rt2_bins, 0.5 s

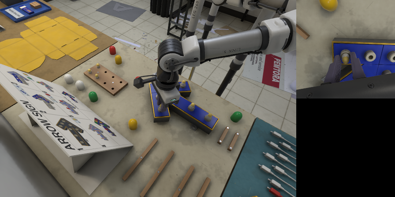R 680 45 68, 0 0 -100, -48 -88 0, 21. Base. Camera 977 205 548, -48 -36 -80, -64 77 4

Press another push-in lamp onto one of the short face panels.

0 129 123 152 128 128 128 196 128 128 128
